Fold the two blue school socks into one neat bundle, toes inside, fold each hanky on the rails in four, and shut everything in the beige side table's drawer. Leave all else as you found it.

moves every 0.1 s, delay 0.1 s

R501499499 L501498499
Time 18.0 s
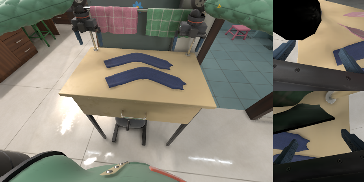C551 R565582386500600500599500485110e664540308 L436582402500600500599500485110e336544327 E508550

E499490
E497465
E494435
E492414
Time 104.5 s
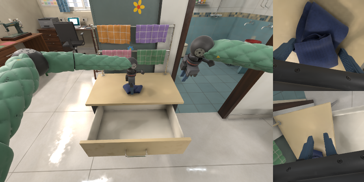C540 R568592387499594533502534406026e674545299 L492640422500600500502500400109e388551355 E500539

hold
hold
hold
R498498499
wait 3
L499499499
hold
L499500499
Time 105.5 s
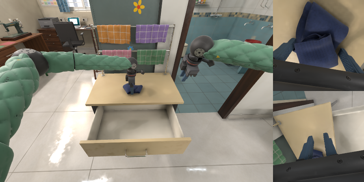C540 R568592387499594534502534406026e674545299 L492640422500600500502500400109e388551355 E500539

hold
L499500499
L499500499
hold
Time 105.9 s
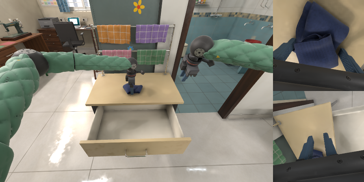C540 R568592387499594534502534406026e674545299 L492640422500600500502500400109e388552355 E500539

L499500499
L499500499500500500494
hold
hold
hold
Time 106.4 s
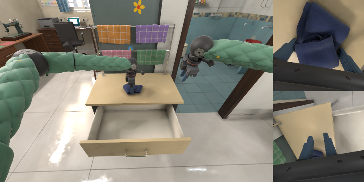C540 R568592387499594534502534406026e674545299 L492640422500600500502500400103e388552356 E500539

L499500498500500500490
L499500499500500500490
L499499499499500500503
hold
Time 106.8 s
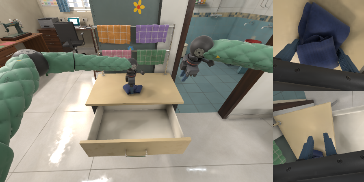C540 R568592387499594534502534406026e674545299 L491640422500600501502501400093e388552356 E500539

L499500498500500500494
L499500499500500500490
L499499499500500500490
hold
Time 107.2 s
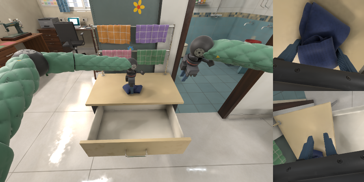C540 R568592387499594534502534406026e674545299 L491641422500600501502501400086e388552356 E500539

L499500498499500500494
hold
L499499499500500500493
L499500499
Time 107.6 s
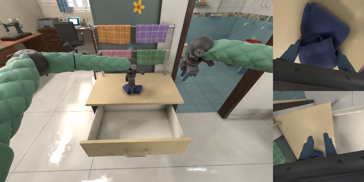C540 R568592387499594534502534406026e674545299 L491641422500600501502501400079e388552356 E500539

hold
hold
L499499499499500500493
hold
L499500498
